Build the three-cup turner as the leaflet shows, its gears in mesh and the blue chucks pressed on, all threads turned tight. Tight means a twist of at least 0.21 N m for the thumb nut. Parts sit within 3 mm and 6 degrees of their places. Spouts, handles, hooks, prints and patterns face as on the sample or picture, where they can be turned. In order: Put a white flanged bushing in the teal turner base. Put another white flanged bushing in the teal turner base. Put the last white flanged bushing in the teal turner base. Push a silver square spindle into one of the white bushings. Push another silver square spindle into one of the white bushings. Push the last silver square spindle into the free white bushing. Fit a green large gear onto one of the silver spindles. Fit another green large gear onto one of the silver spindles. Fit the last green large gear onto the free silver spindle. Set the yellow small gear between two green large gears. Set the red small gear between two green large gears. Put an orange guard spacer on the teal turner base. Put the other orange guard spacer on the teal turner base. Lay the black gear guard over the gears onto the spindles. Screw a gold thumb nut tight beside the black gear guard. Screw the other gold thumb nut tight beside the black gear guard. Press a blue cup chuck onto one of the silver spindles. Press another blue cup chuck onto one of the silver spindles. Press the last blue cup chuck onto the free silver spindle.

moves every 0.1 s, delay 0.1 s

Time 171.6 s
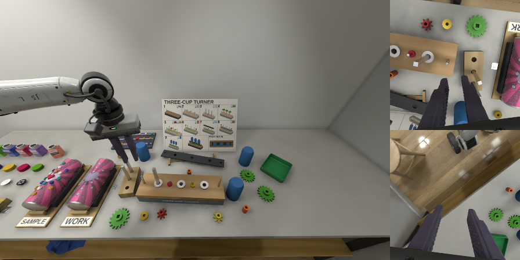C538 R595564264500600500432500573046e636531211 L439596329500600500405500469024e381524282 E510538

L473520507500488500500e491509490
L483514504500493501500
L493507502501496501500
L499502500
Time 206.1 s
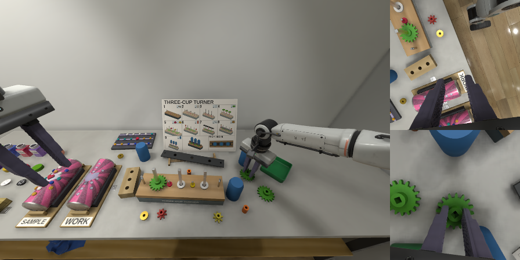C538 R563637343500600500440500580025e598542282 L422564293500600500477500403037e366531256 E510538

R468463504
R468462503
R469462503499499500500
R468463504e478480506
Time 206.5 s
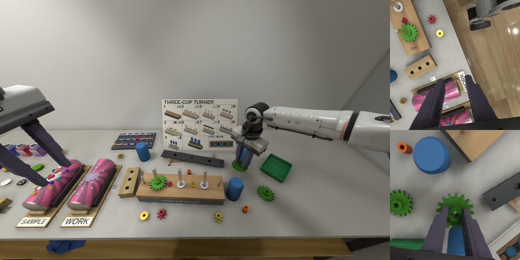C538 R550620344500600500440500580025e592534284 L422564293500600500477500403037e366531256 E510538

R468464503
R468465501
R467469498
R466475494
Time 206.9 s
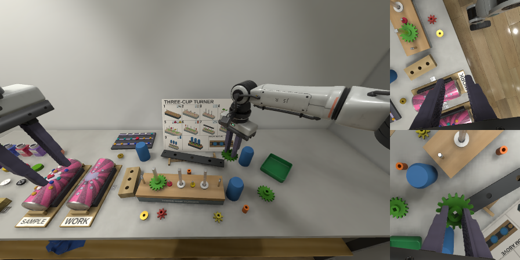C538 R536604345500600500439501579025e582525287 L422564293500600500477500403037e366531256 E510538

R463482488500499500500
R462488482
R461494478
R460498475
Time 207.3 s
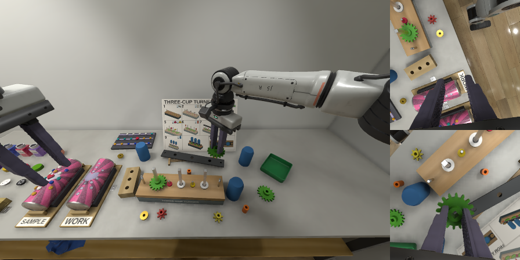C538 R520595340501600500439501579025e573521288 L422564293500600500477500403037e366531256 E510538

R461500474500499501500
R465500476
R475500483
R484500489
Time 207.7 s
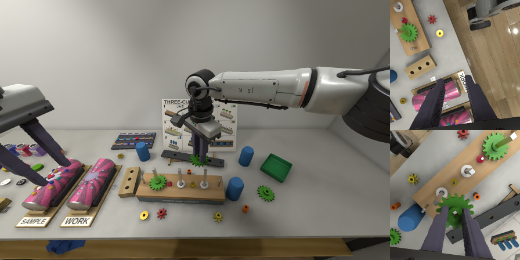C538 R503595329500600500438500578025e566519289 L422564293500600500477500403037e366531256 E510538

R493500495
R498500499
hold
hold
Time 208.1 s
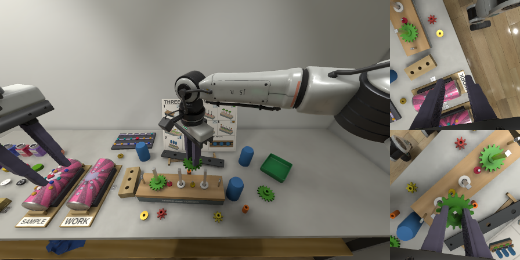C538 R498595326500600500438500578025e563518289 L422564293500600500477500403037e366531256 E510538

R497501499
R492502497
R484502495e486498500
R478503494
R478504495501500500500
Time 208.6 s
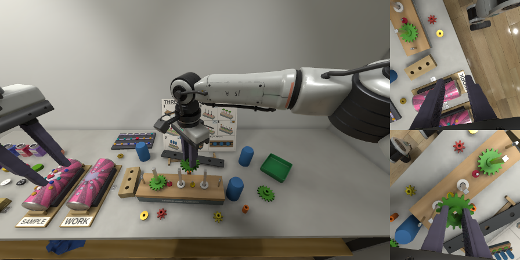C538 R494595324500600499438500578025e560519289 L422564293500600500477500403037e366531256 E510538

R481505495
R488505497
R495506499
R499506500
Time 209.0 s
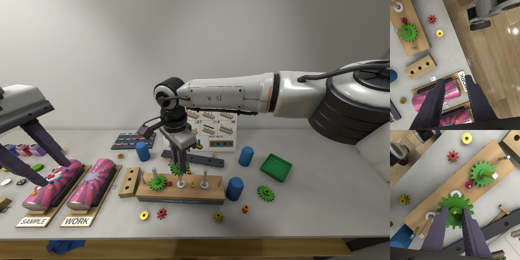C538 R486597322500600500438500578025e553520289 L422564293500600500477500403037e366531256 E510538

R500506500
R500504500
R500502500
R500501500
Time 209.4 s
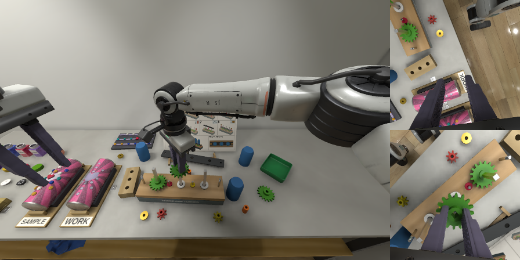C538 R486600322500600500438500578025e553521289 L422564293500600500477500403037e366531256 E510538

hold
hold
R500503500
R500507500
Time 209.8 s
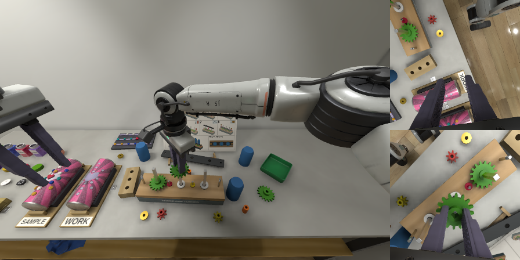C538 R486600322500600500438500578025e553521289 L422564293500600500477500403037e366531256 E510538

R500512500
R500517500
R500520500
R500520500
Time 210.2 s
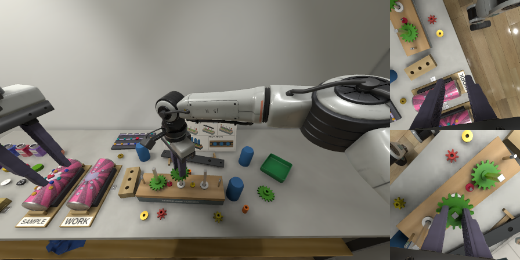C538 R486607323500600500438500578025e552524290 L422564293500600500477500403037e366531256 E510538

R500521499
R500521500
R500521500
R500520500
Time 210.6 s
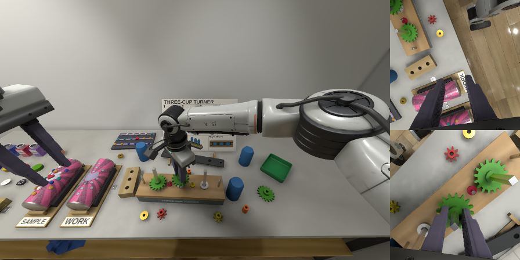C538 R486616322500600500438500578025e552529291 L422564293500600500477500403037e366531256 E510538

R500518500
R500515501
R500510500
R500505500
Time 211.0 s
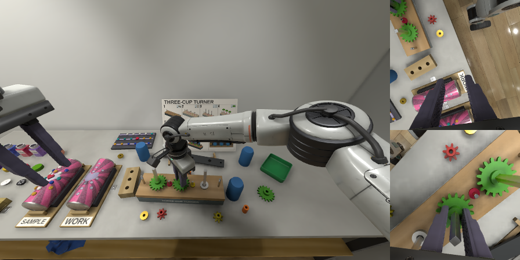C538 R486624323500600500438500578025e551534291 L422564293500600500477500403037e366531256 E510538

R500502500
hold
hold
hold
R500500500500500500512
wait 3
